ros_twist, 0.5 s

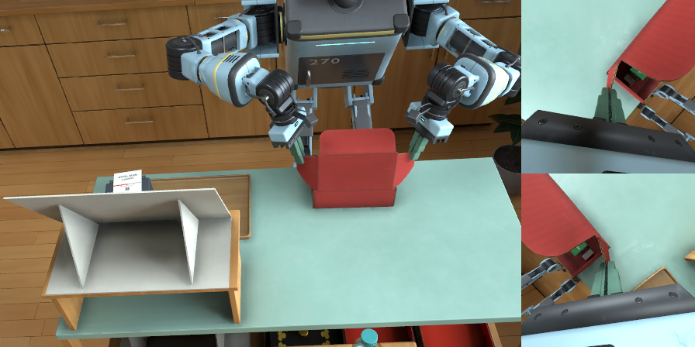R 572 -157 175, 16 26 -95, 87 -49 1, 2. L 580 126 175, 14 -28 -95, -90 -43 -1, 2. Base. Camera 1599 -212 1184, -70 -3 -72, 1 100 -6

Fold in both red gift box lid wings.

right_twist: {linear: {x: -0.012, y: 0.063, z: -0.007}, angular: {x: 0.08, y: -0.17, z: -1.57}}
right_gripper: {position: 0.000}
left_twist: {linear: {x: -0.030, y: -0.058, z: -0.010}, angular: {x: -0.06, y: -0.14, z: 1.70}}
left_gripper: {position: 0.000}
cmd_vel: {linear: {x: 0.000, y: 0.000}, angular: {z: 0.000}}
